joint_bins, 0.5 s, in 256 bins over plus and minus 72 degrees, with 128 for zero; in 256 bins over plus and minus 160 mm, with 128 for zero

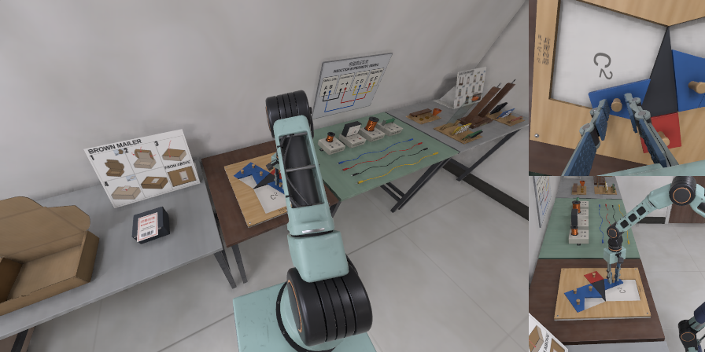R joints 5 58 -13 82 16 42 28, 586 -138 34, -1 0 -100, 79 61 -1, 31. Torso joints 383. Base. Camera -3 114 752, 67 -18 -72, -26 -96 0

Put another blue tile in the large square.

127 122 129 125 124 136 124 83 128 128 128 128
